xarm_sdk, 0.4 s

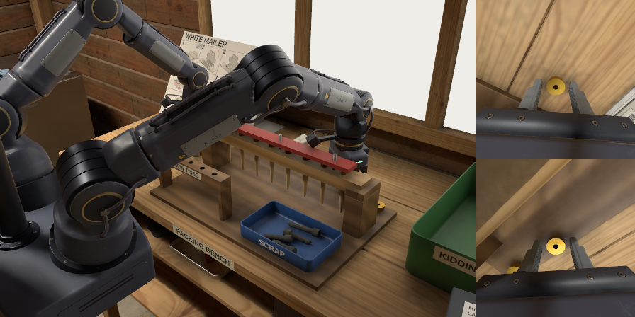R 613 -356 871, 0 0 -100, 54 84 0, 44. L 543 95 860, 0 0 -100, 89 46 0, 44. Base. Camera -239 -841 1492, 62 62 -48, 69 -72 -4
right.set_servo_cartesian([613.0, -356.2, 870.9, 179.9, 0.0, 147.1])
right.set_gripper_position(342)
left.set_servo_cartesian([542.9, 95.0, 860.2, -179.9, -0.2, 117.4])
left.set_gripper_position(337)
base.move(0.0, 0.0, 0.0)

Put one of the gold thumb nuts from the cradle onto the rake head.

right.set_servo_cartesian([613.2, -356.1, 866.4, 179.9, 0.0, 147.2])
right.set_gripper_position(141)
left.set_servo_cartesian([542.1, 94.9, 855.6, -179.8, -0.2, 117.4])
left.set_gripper_position(136)
base.move(-0.1, 0.1, 0.0)
